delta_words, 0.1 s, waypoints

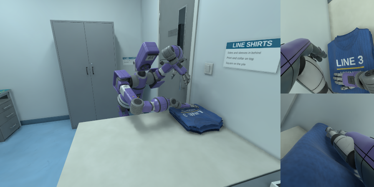R 397 522 1052, 38 92 11, 88 -39 25, 30, tips 55 104 74, 26 143 97, 5 153 102, -17 144 98. L 278 207 952, 12 86 49, -76 -24 60, 96, tips 15 12 123, 21 -106 124, 4 -106 126, -12 -107 121. Base. Camera 1334, -1 30 95, 100 2 0

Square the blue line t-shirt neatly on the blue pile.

R left 2 down 17 cw 1 tipright 1 open 1t501500500i500500500m500500500r500499501 L left 1 tipaway 0t500499501i500501500m500500500r500500501 B500501500
